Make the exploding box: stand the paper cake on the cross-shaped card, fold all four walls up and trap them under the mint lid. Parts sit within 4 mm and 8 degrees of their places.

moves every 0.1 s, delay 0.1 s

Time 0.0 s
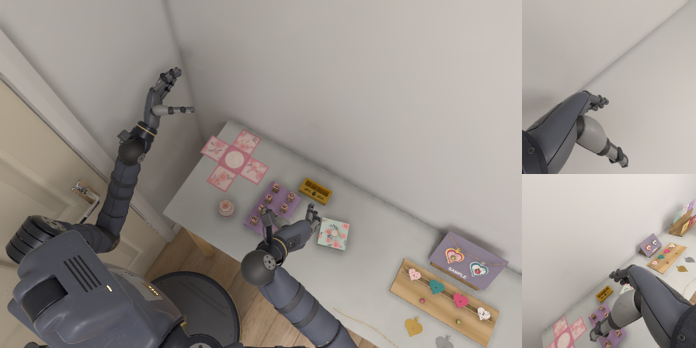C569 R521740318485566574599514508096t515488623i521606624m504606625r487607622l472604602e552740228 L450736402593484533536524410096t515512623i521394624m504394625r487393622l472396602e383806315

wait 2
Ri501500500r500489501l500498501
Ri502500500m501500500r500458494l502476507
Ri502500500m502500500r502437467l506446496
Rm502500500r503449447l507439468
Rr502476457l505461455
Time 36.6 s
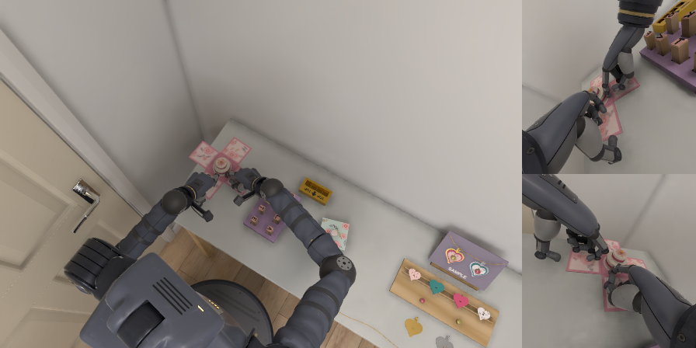C569 R485829362475596490452497588000t533578595i529611621m505540564r490538559l478537554e554766283 L460824358504600506448507415030t516484607i516422608m506456574r490460566l479461560e387804286

hold
L500501502
Ri498494503
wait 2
Ri498495502 L498507506500505500500
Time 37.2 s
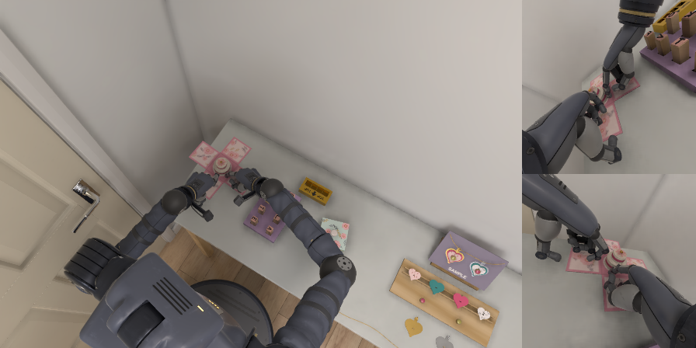C569 R485829362475596490453497588000t533578595i529611621m505540564r490538559l478537554e554766283 L460824358504600506448507415030t516484607i516422608m506456574r490460566l479461560e387804286

Ri498494502 L497513510500509500500
L497516508500507500500
L499516504
Ri498496501 L500511501
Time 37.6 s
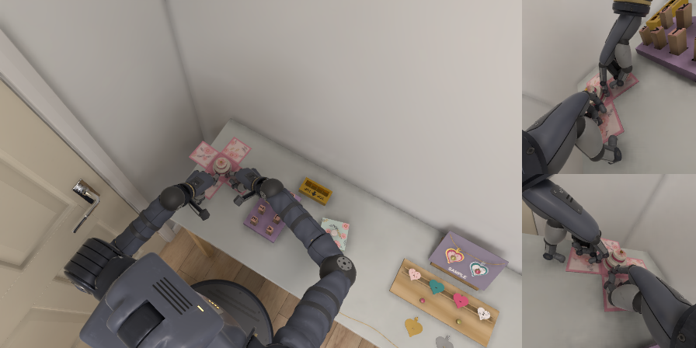C569 R485829362475596490453497588000t533578595i529610622m505540564r490538559l478537554e554766283 L459828360504600506441507420030t516484607i516422608m506456574r490460566l479461560e383803289

hold
Ri498495501
Ri498494502
hold
Ri498493502
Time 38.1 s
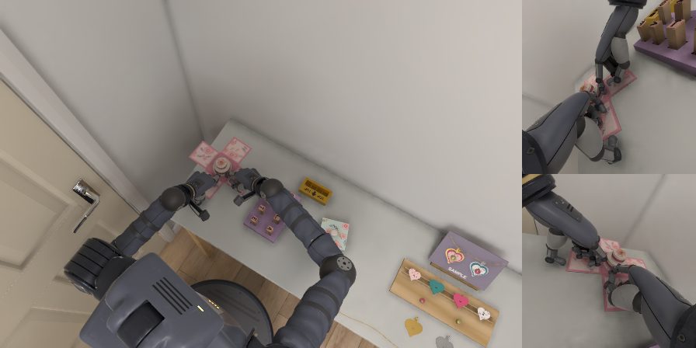C569 R485829362475596490453497588000t533578595i529611620m505540564r490538559l478537554e554766283 L459831360504600506441507420030t516484607i516422608m506456574r490460566l479461560e383803288

hold
Ri498493503 Lt500500499
Ri497492503
L501502503
L503502505
L504501505
L503501505t500501500
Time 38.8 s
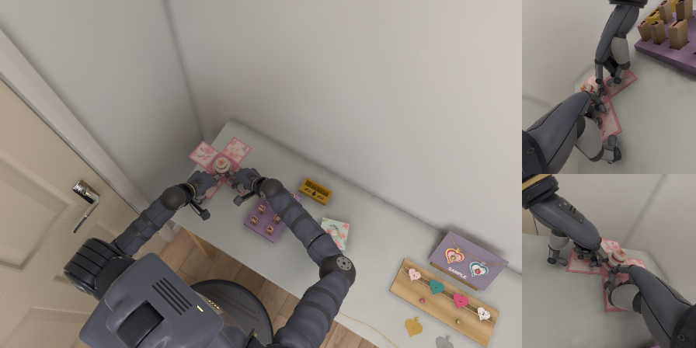C569 R485829362475596490453497588000t533578595i528610621m505540564r490538559l478537554e554766283 L460831361504600506441507420029t516484607i516422608m506456574r490460566l479461560e384803289

L503499504
Ri499492503 L502497504
L502493503
L502489504t500498499
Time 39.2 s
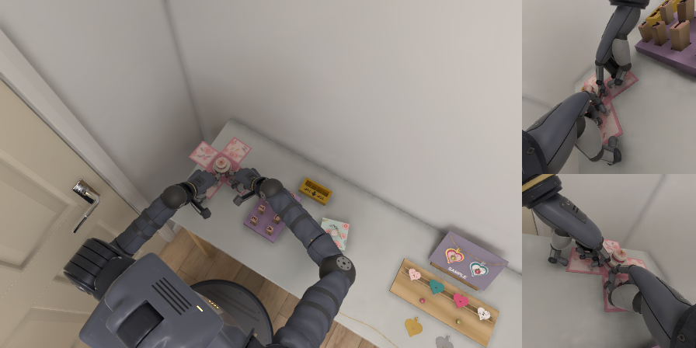C569 R485829362475596490453497588000t533578595i528610621m505540564r490538559l478537554e554766283 L460830362504600506441507420031t516486607i516422608m506456574r490460566l479461560e384803290

L503485505
L504482507
L507479510t500497499
L509479513
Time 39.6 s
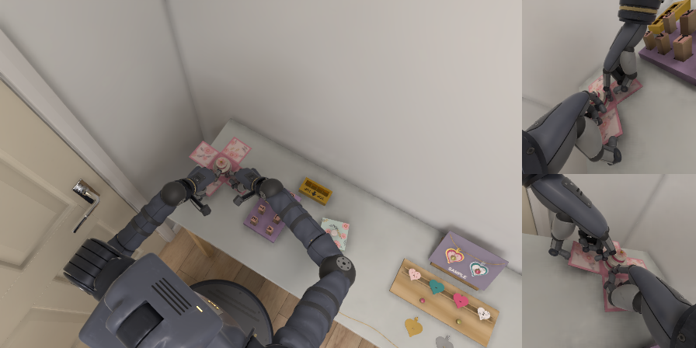C569 R485829362475596490453497588000t533578595i528611621m505540564r490538559l478537554e554766283 L461822363504600506441507420031t516486607i516422608m506456574r490460566l479461560e386803294

Ri499491503 L511480515t500497498
L512483517t500497498
L513487519
L514490520
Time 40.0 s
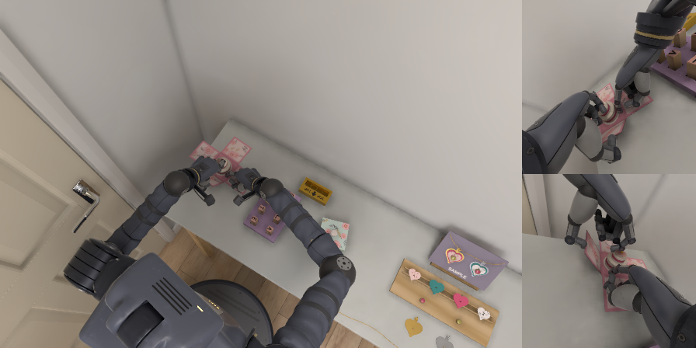C569 R485829362475596490453497588000t533578595i528611621m505540564r490538559l478537554e554766283 L465815368504600506441507420028t516483606i516422608m506456574r490460566l479461560e391803301

Ri499490503 L515494521
L516497522t500501500
Ri499490503 L516500522
L515501521t500502500
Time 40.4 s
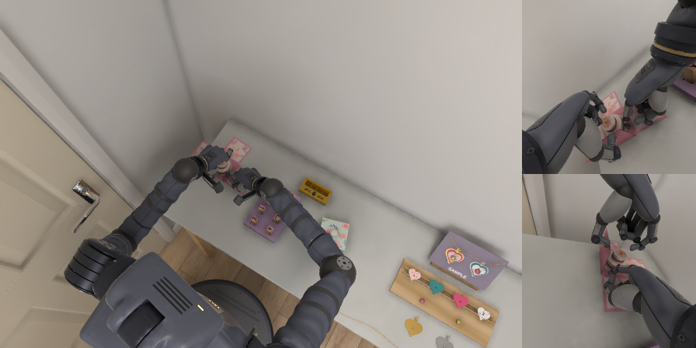C569 R485829363475596490453497588000t533578595i529610621m505540564r490538559l478537554e554766283 L471812377504600506441507420027t516482606i516422608m506456574r490460566l479461560e398802310

L513504519t500502500
L510505514
L500500500
L489494486t500501500
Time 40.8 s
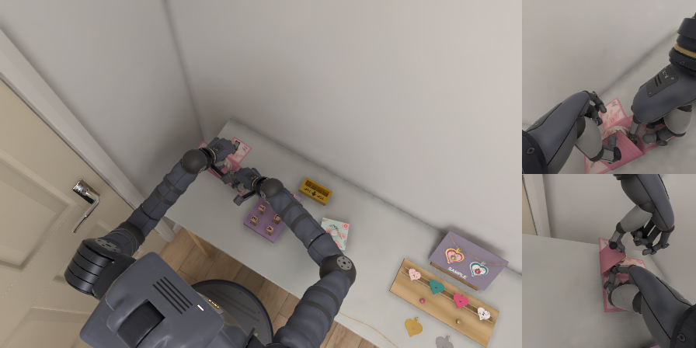C569 R485829363475596490453497588000t533578595i529610621m505540564r490538559l478537554e554766283 L476813383504600506441507420029t516483607i516422608m506456574r490460566l479461560e404801315

L480495476
L477500471
L477507470
L480507473
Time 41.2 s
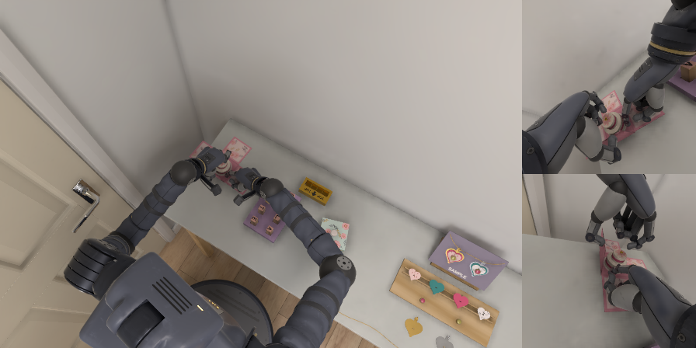C569 R485829363475596490453497588000t533578595i529610621m505540564r490538559l478537554e554766283 L468812373504600506441508420030t516484607i516422608m506456574r490460566l479461560e397802308

L489492486499501501500
L500476502498501501500
Ri499490503 L514471521497500502500
L525474534496500503500
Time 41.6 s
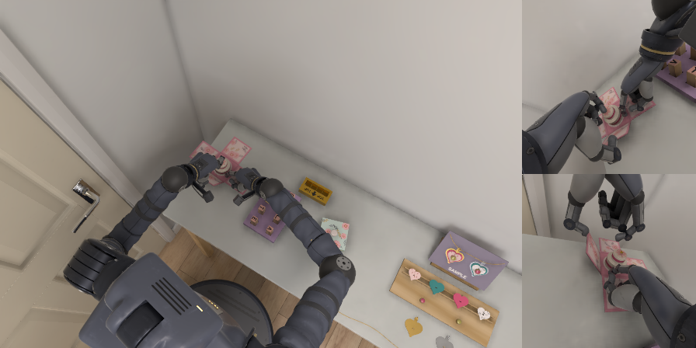C569 R485829363475596490453497588000t533578595i528610621m505540564r490538559l478537554e554766283 L465807369504600505440506420030t516484607i516422608m506456574r490460566l479461560e392802305

L531484541496500503500
L531497543496500503500
L528516539496500502500
L525531535497500502500
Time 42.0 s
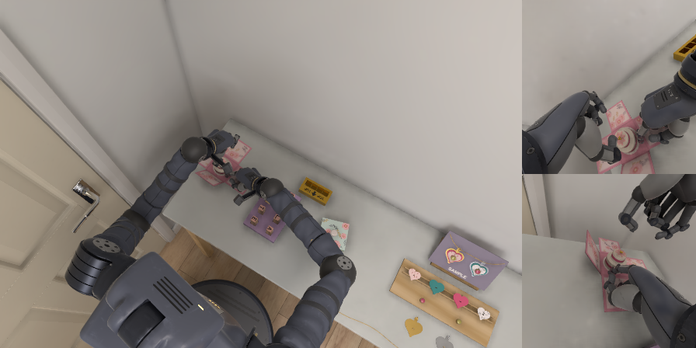C569 R485829363475596490453497588000t533578595i529610621m505540564r490538559l478537554e554766283 L477802385499600499440498420030t516484607i516422608m506456574r490460566l479461560e408796324

L523540532498500502500
L522542529498500502500
L517542524498500501500
L513539518499500501500
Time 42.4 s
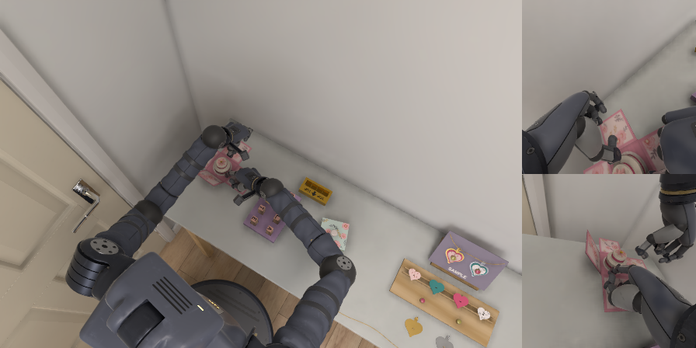C569 R485829363475596490453497588000t533578595i529610621m505540564r490538559l478537554e554766283 L487818398495600494440492420030t516484607i516422608m506456574r490460566l479461560e418792329

L506533509
L501525502e498502498
Ri498490503 L498516499e494502498
hold
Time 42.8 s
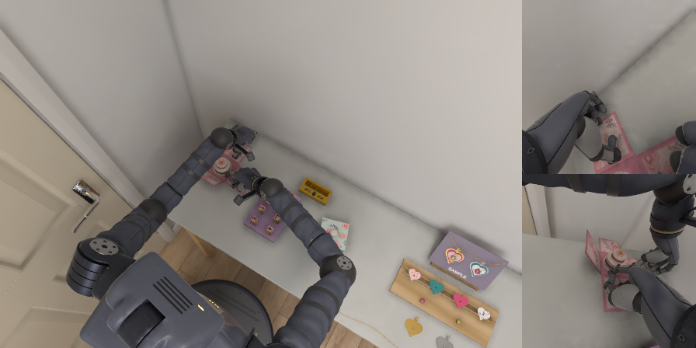C569 R485829363475596490453497588000t533578595i529610621m505540564r490538559l478537554e554766283 L489830401494600493440491420030t516484607i516422608m506456574r490460566l479461560e421792330

hold
hold
L500502501
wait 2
L499502499
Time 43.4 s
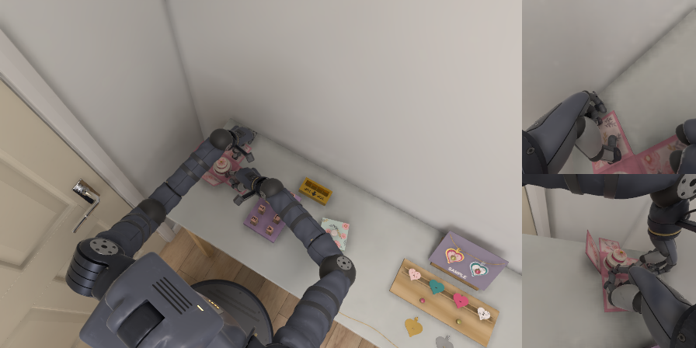C569 R485829363475596490453497588000t533578595i529610621m505540564r490538559l478537554e554766283 L489831401495600494440492420029t516484607i516423607m506456574r490460566l479461560e421792330

L497502497
L496502497
L497502497i500500501
L498500498
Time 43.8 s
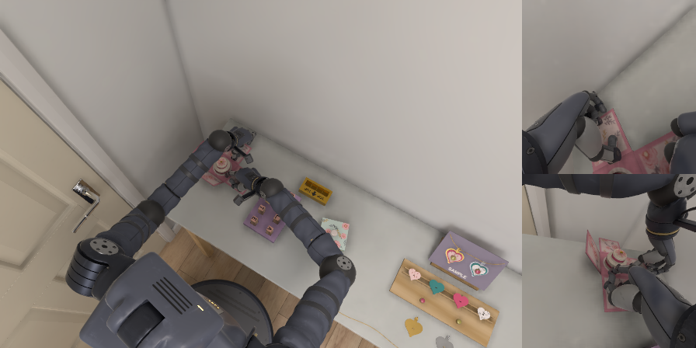C569 R485829363475596490453497588000t533578595i529610621m505540564r490538559l478537554e554766283 L488831400495600494440492420030t516484607i516422607m506456574r490460566l479461560e420792329

L499497499
L499494500
L499491500i500501500
L498487499
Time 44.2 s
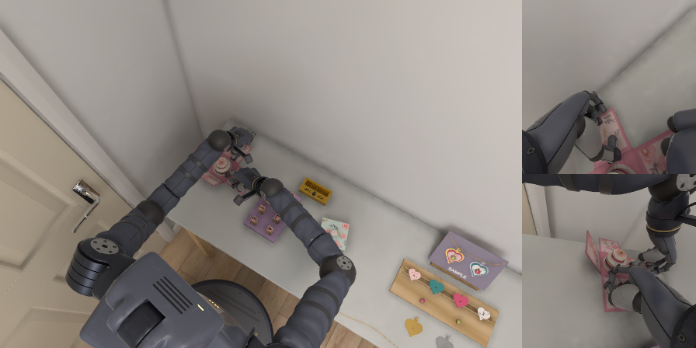C569 R485829363475596490453497588000t533578595i529610621m505540564r490538559l478537554e554766283 L488829400495600493440492420030t516484607i516421608m506456574r490460566l479461560e419793329

L497483497i500502500
Ri498490504 L495480494
L493479491
L491480489i500500499
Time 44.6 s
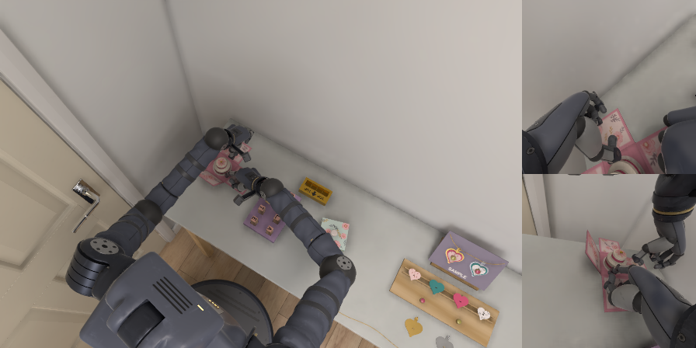C569 R485829363475596490453497588000t533578595i529610622m505540564r490538559l478537554e554766283 L486820397495600494440492420029t516484607i516423608m506456574r490460566l479461560e417792329

L490482488
L488486485
L487489483
Ri498490503 L486492482499500500500
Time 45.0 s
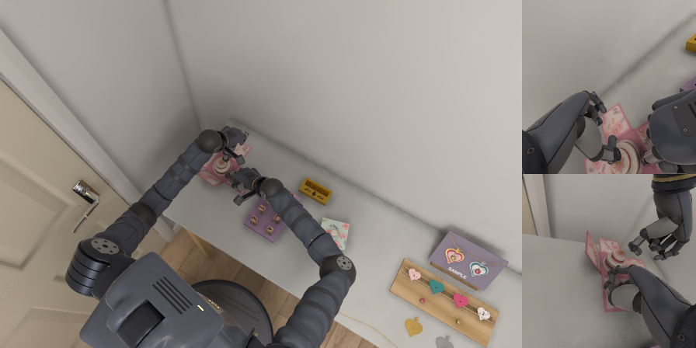C569 R485829363475596490453497588000t533578595i529610622m505540564r490538559l478537554e554766283 L482814391495600494440492420030t516484607i516422607m506456574r490460566l479461560e413793328

L485496482
Ri498490502 L485499481
L485501481
Ri498492502 L486504483
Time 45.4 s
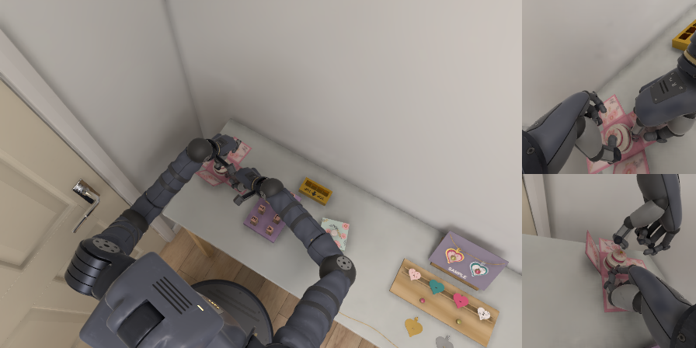C569 R485829363475596490453497588000t533578595i529610622m505540564r490538559l478537554e554766283 L475812383495600493440492420030t516484607i516422607m506456574r490460566l479461560e407796324

Ri498491502 L489506487
L500501500
Ri498491503 L511495515
Ri498489503 L519495525
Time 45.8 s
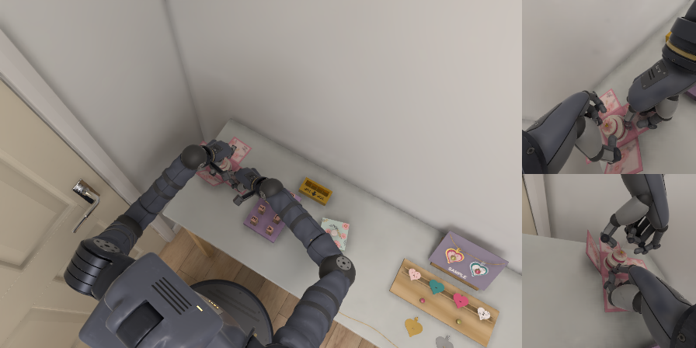C569 R485829363475596490453497588000t533578595i528610621m505540564r490538559l478537554e553766283 L473812380495600493440492420030t516484607i516422607m506456574r490460566l479461560e403798320

L522500528
Ri499490504 L521505529
L519507529
Ri498489504 L512497527500498500500
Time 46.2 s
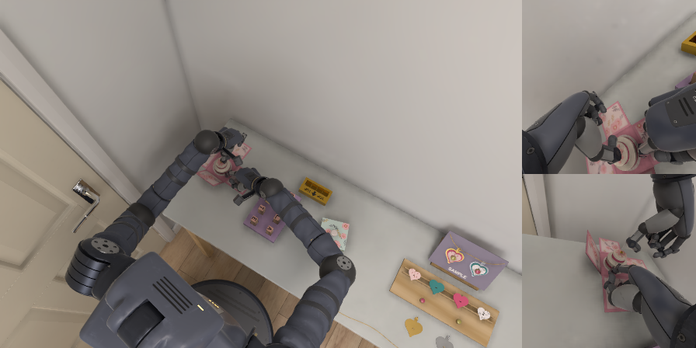C569 R485829363475596490453497588000t533578595i529610621m505540564r490538559l478537554e553766283 L482813391495600493440491420030t516484607i516422607m506456574r490460566l479461560e412794328

Ri498490503 L502486526500497500500
L483487528501493500500
L465496529501490500500
L457502528500488499500
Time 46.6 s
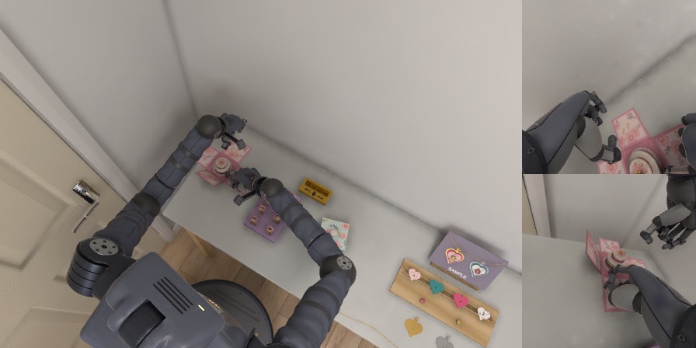C569 R485829363475596490453497588000t533578595i529610621m505540564r490538559l478537554e554766283 L477809404495600492448491415030t516484607i516422607m506456574r490460566l479461560e414788335

L455505525500488499500
L454511514500487500500
L455519502500486501500
L459525489500487501500
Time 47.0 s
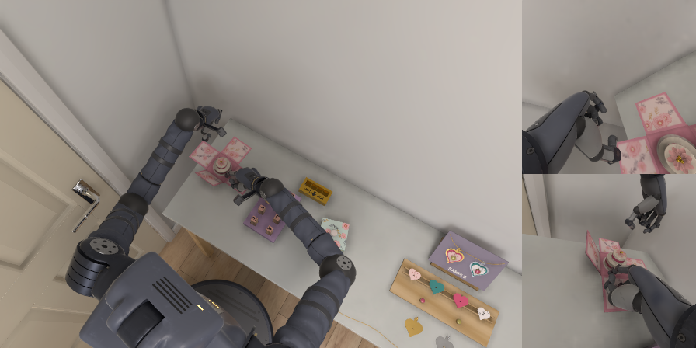C569 R485829363475596490453497588000t533578595i529610622m505540564r490538559l478537554e554766283 L460812411497600491463491408030t516484607i516422607m506456574r490460566l479461560e407789334

L464529481500488500500
L474530481500491500500
L483529486500494500500
L493526493500497500500
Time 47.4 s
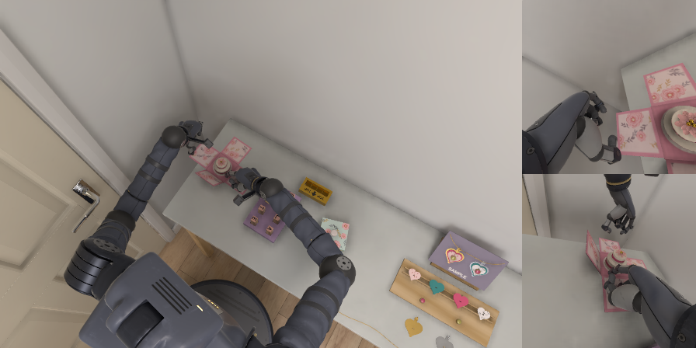C569 R485829363475596490453497588000t533578595i528610621m505540564r490538559l478537554e554766283 L446824404499600492478491403030t516484607i516422607m506456574r490460566l479461560e397795323

L499522497
L502513500500500501500
hold
hold
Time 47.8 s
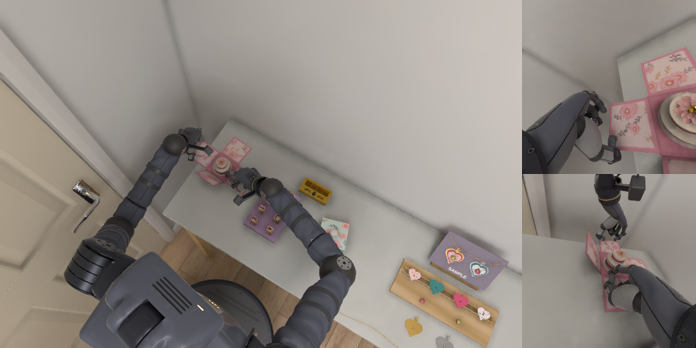C569 R485829363475596490453497588000t533578595i529610621m505540564r490538559l478537554e554766283 L445831402498600492480491402030t516484607i516422607m506456574r490460566l479461560e396798318

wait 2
L501493500
L505484500500501500500
L518479501500504500500
L533479501500508500500
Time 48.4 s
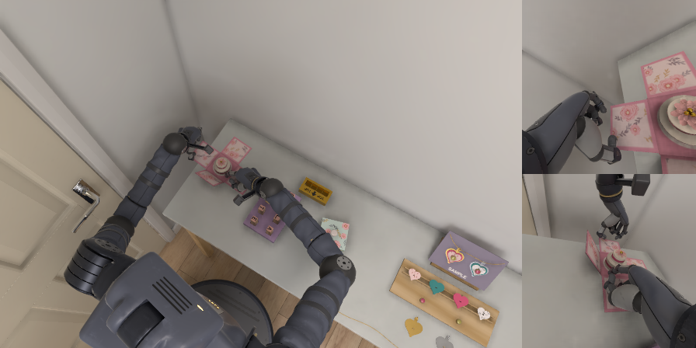C569 R485829363475596490453497588000t533578595i529610621m505540564r490538559l478537554e554766283 L447827402498600492478491403030t516484607i516422607m506456574r490460566l479461560e398797321

Ri499491502 L544478501500511500500
L548476500500512500500
L549476500500513500500
Ri498490503 L549481500500513500500
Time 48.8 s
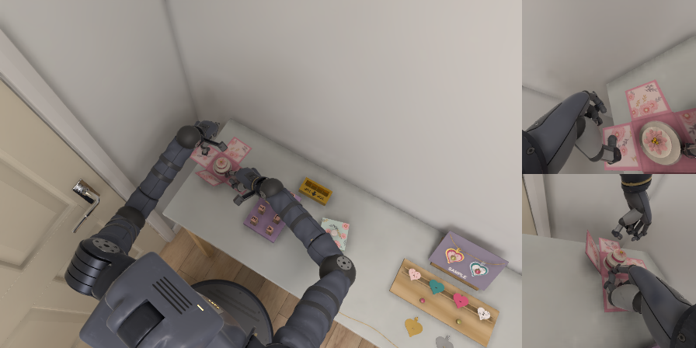C569 R485829363475596490453497588000t533578595i529610621m505540564r490538559l478537554e554766283 L466817402497600492463492407030t516484607i516422607m506456574r490460566l479461560e409793329

L548499500499514500500
Ri498489504 L545519500499514499500
L534532500500512499500
L522536499501509499500
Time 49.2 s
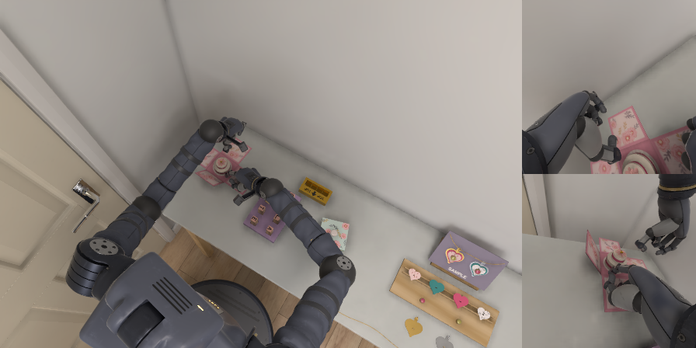C569 R485829363475596490453497588000t533578595i529610621m505540564r490538559l478537554e553766283 L483817402495600492447491416030t516484607i516422607m506456574r490460566l479461560e418790332

Ri498490503 L510532499
L502525499500501500500
Ri498490503 L499514500
L499506500
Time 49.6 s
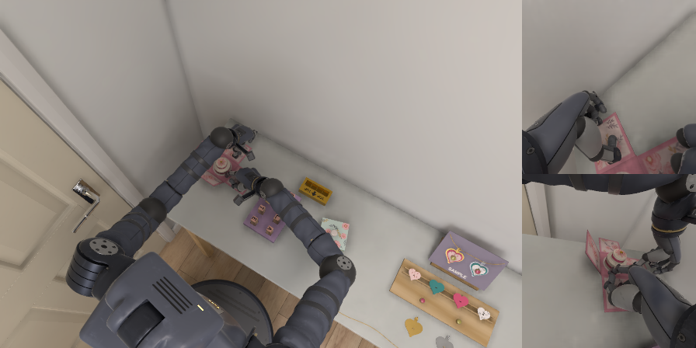C569 R485829363475596490453497588000t533578595i529610621m505540564r490538559l478537554e554766283 L489830401495600493440491420030t516484607i516422607m506456574r490460566l479461560e421791330

hold
hold
Li500500501
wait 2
L497502499
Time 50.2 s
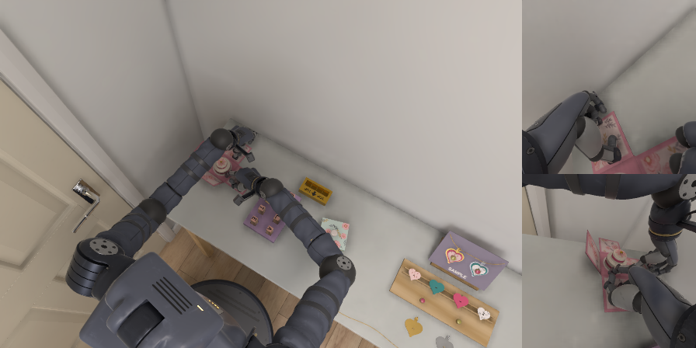C569 R485829363475596490453497588000t533578595i529610621m505540564r490538559l478537554e553766283 L489831401495600493440492420029t516484607i516423607m506456574r490460566l479461560e421792330

L496502497i500499501
L495502496
L496502496
L497500498i500500501
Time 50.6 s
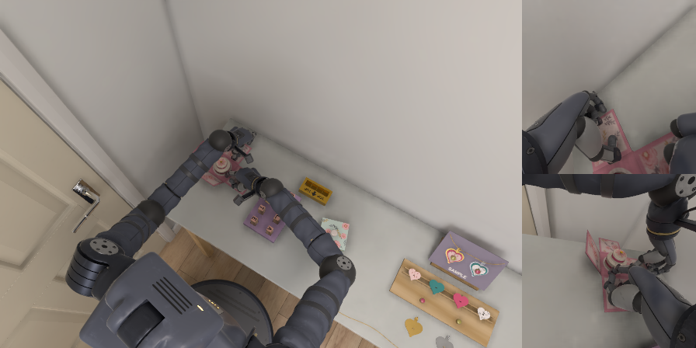C569 R485829363475596490453497588000t533578595i529610621m505540564r490538559l478537554e554766283 L488831400495600494440492420030t516484607i516422607m506456574r490460566l479461560e420792329

L498498499
L498495500
Ri498491503 L499492500i500502500
L498487499
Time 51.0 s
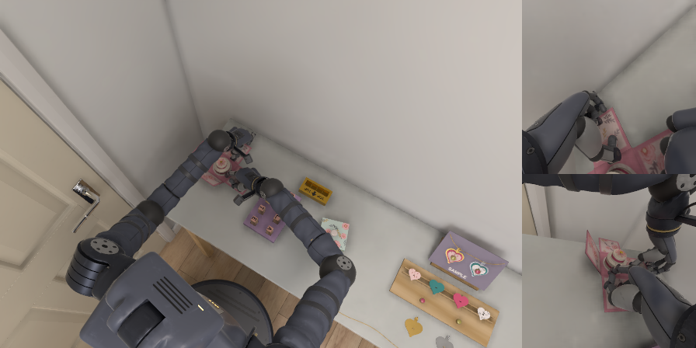C569 R485829363475596490453497588000t533578595i529610621m505540564r490538559l478537554e554766283 L488828399495600493440491420030t516484607i516420609m506456574r490460566l479461560e419792329

L497484497i500503499
L495481495
L493480492
L490481489i500504499
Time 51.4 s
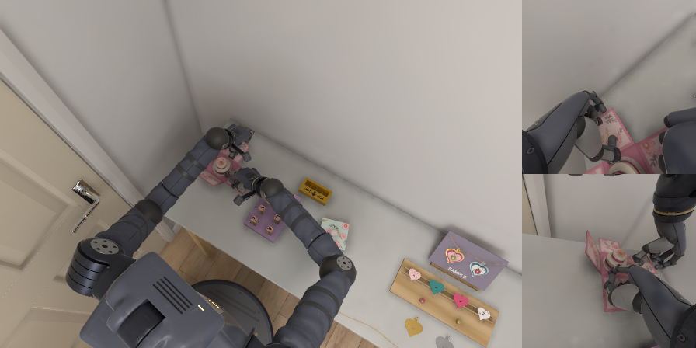C569 R485829363475596490453497588000t533578595i529610621m505540564r490538559l478537554e554766283 L486821398495600493440492420030t516484607i516420608m506456574r490460566l479461560e418792330

L489483486
L487486484
L486490482i500504499
L485494481
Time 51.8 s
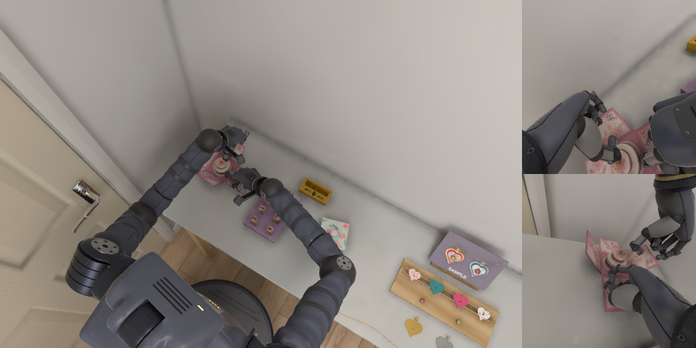C569 R485829363475596490453497588000t533578595i529610621m505540564r490538559l478537554e554766283 L482813392495600494440492420030t516484607i516422607m506456574r490460566l479461560e414793328

L484498480i500503500
L484500481
L485502481
L487504483i499500501
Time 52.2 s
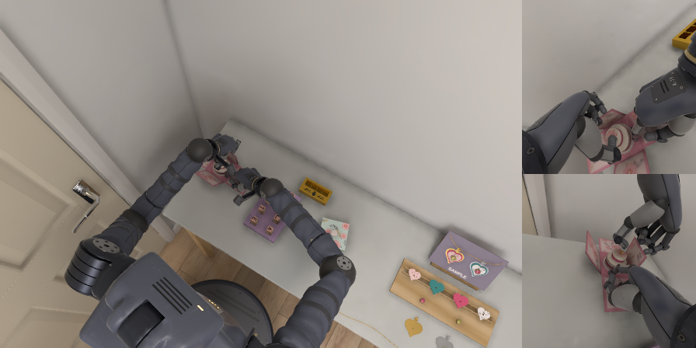C569 R485829363475596490453497588000t533578595i529610621m505540564r490538559l478537554e554766283 L474812382495600493440492420028t516484607i516425607m506456574r490460566l479461560e405797322

L490505487i499499501
L499500500
L510494514i499499500
Ri498490503 L518495524i500499500
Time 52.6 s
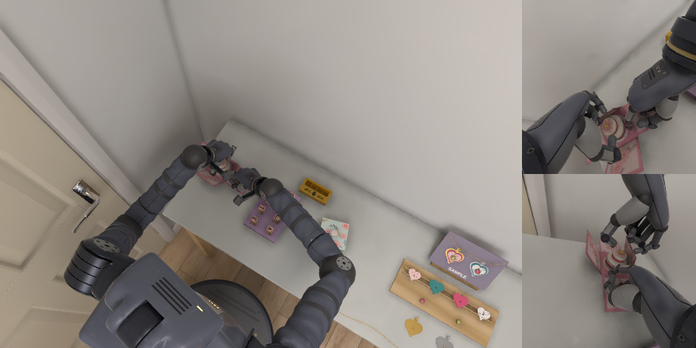C569 R485829362475596490453497588000t533578595i529610621m505540564r490538559l478537554e554766283 L473812380495600493440492420029t516484607i516424608m506456574r490460566l479461560e403798320

L522501529i500499500
L521506530
L520507529
L513497527501498499500
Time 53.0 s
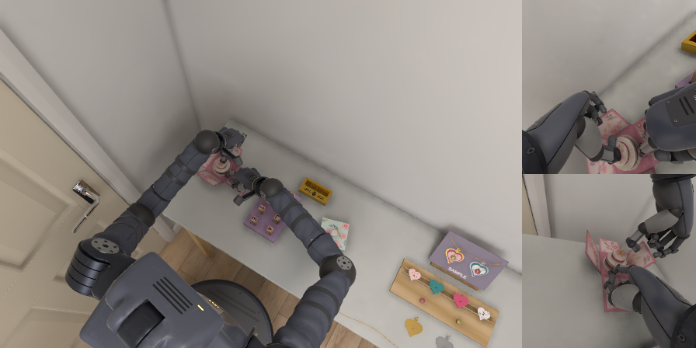C569 R485829363475596490453497588000t533578595i529610621m505540564r490538559l478537554e554766283 L482813391494600492440491420029t516484607i516423608m506456574r490460566l479461560e412794328

L502486526501497499500
L483487527500493500500
L465495529500490500500
L457501529500488500500
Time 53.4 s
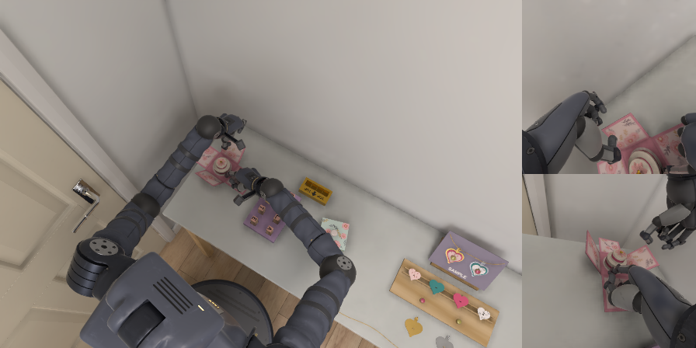C569 R485829363475596490453497588000t533578595i529610621m505540564r490538559l478537554e553766283 L479809403495600492446491416029t516484607i516423608m506456574r490460566l479461560e416789334

Ri497490503 L454505525500488500500
L455512514500487500500
L455520502500486500500
L459525489500487500500
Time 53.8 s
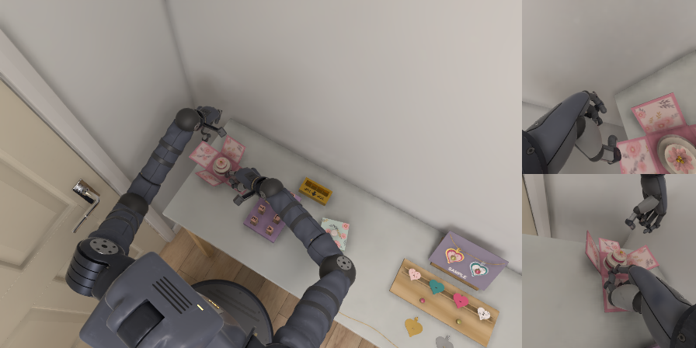C569 R485829363475596490453497588000t533578595i529610621m505540564r490538559l478537554e554766283 L460812411497600491463491408029t516484607i516423608m506456574r490460566l479461560e407789334

L464528481500488500500
L474530481500491501500
Ri498491503 L483530486500494501500
L493526493500497500500
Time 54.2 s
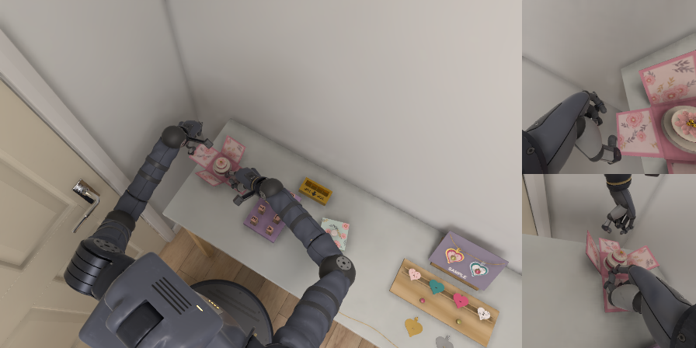C569 R485829363475596490453497588000t533578595i528610621m505540564r490538559l478537554e553766283 L445826403498600491479491403029t516484607i516423608m506456574r490460566l479461560e396796320

L499522497
L502513500
hold
hold
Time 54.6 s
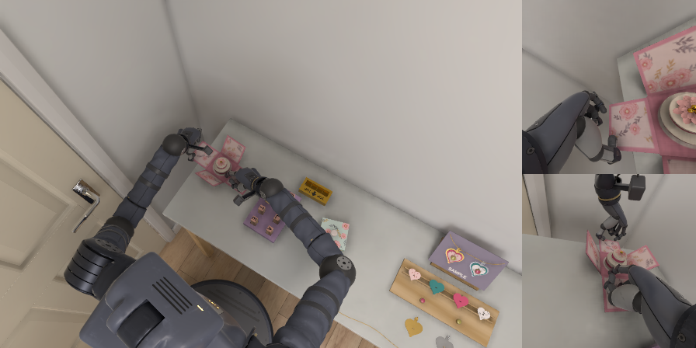C569 R485829363475596490453497588000t533578595i529610621m505540564r490538559l478537554e554766283 L445831402499600491480491403029t516484607i516423608m506456574r490460566l479461560e396798318

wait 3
L500500499
L501499498
L502500499
L503500499
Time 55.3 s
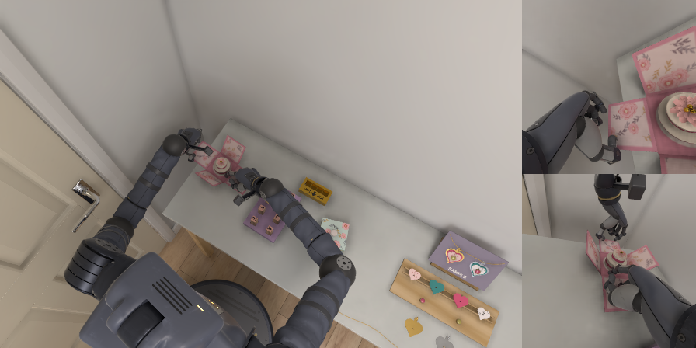C569 R485829363475596490453497588000t533578595i529610621m505540564r490538559l478537554e554766283 L446831401499600491479491403029t516484607i516423608m506456574r490460566l479461560e396798318

L503500499
L503500498
L502498499
L501495500
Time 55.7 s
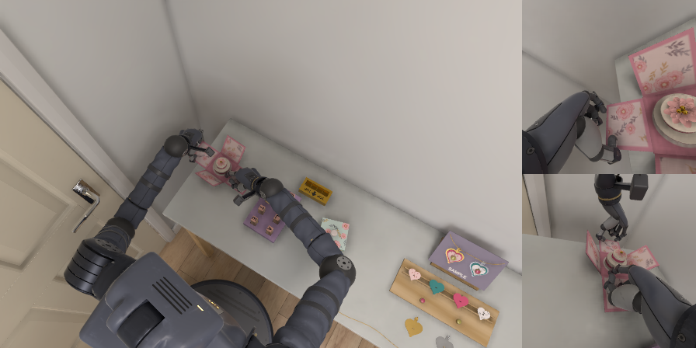C569 R485829363475596490453497588000t533578595i529610621m505540564r490538559l478537554e554766283 L447831401498600491480491403030t516484607i516422608m506456574r490460566l479461560e396798318

L501492500
Ri498491503 L502488500i500500499
L504483498
L507479496i500501499
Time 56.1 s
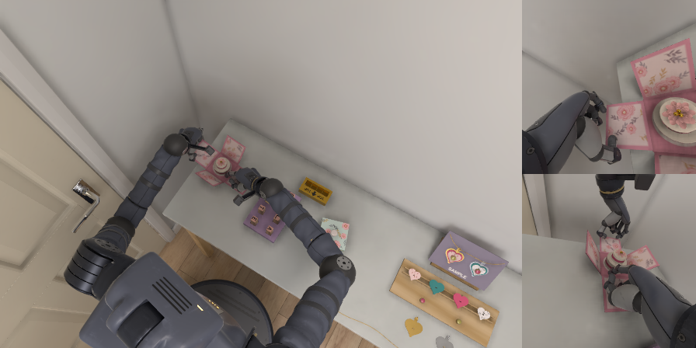C569 R485829363475596490453497588000t533578595i529610622m505540564r490538559l478537554e554766283 L448825400499600491480491402030t516484607i516422607m506456574r490460566l479461560e397797319

L510479494
L514479491
Ri499491503 L517482489
L519485487
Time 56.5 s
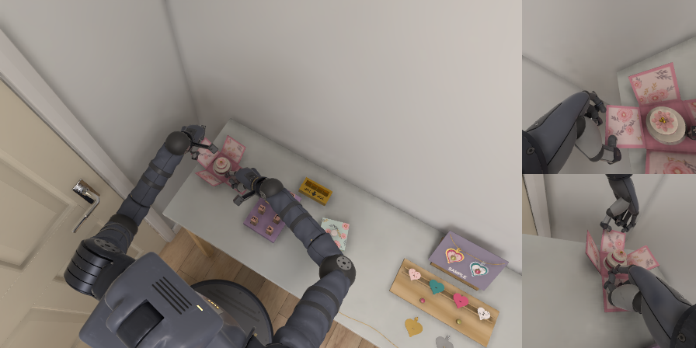C569 R485829363475596490453497588000t533578595i529610622m505540564r490538559l478537554e554766283 L452817397499600492480492402030t516484607i516422607m506456574r490460566l479461560e399797320

L521490485
L522494484i500501501
L523499484
L522503485
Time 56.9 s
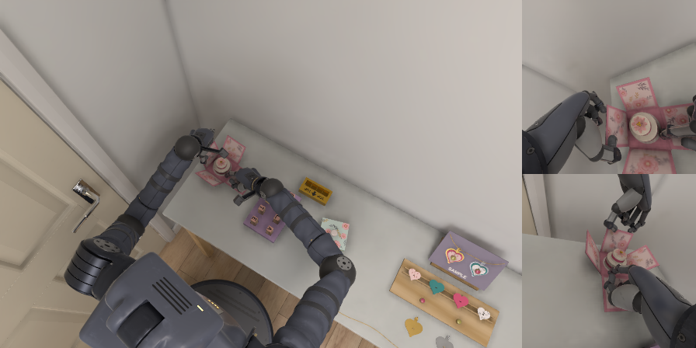C569 R485829363475596490453497588000t533578595i529610622m505540564r490538559l478537554e554766283 L461812390499600492480492402029t516484607i516423607m506456574r490460566l479461560e404798321

Ri498491503 L520504486
L516505489
L501500500i500499500
Ri497491502 L485494512
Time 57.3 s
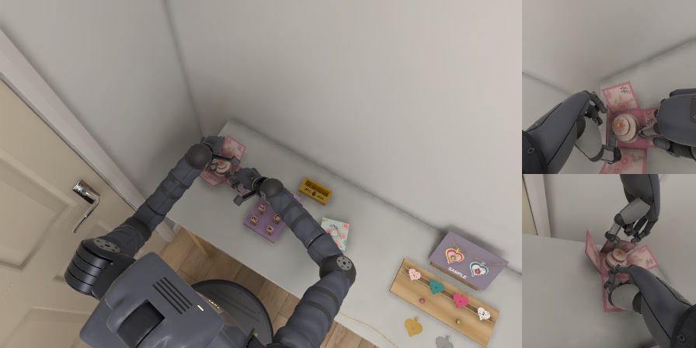C569 R485829363475596490453497588000t533578595i529610621m505540564r490538559l478537554e554766283 L468813385499600491479491403029t516484607i516423608m506456574r490460566l479461560e409799318

L474495520
L470501523500499500500
L468506524
Ri498490503 L471507523
